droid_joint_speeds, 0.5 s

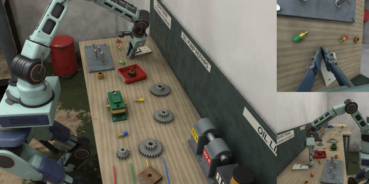R joints -51 39 -35 92 57 69 149, 457 361 29, -19 46 -87, -34 80 50, 13. Torso joints 252. Base. Camera 387 -1051 814, 6 80 -60, 100 -8 0

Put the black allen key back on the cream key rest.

[-0.05, -0.05, -0.05, -0.04, -0.09, 0.04, 0.12, 0.86, 0.000, 0.000, 0.000, 0.000]
